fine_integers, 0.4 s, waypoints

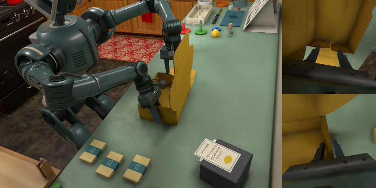R 518 -129 30, 42 -15 -90, 7 -98 20, 30. L 498 113 86, 1 -1 -100, -100 -2 -1, 57. Base. Camera 817 -742 675, -41 68 -61, 90 43 -12
51773,-12863,2993,28926,1639,6235,2970,49804,11302,8554,-22430,21979,-295,5711,0,0,0

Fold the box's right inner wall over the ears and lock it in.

52127,-12911,3782,29384,1682,6493,4229,49796,11332,7538,-22457,22039,-101,5728,6,-10,-2
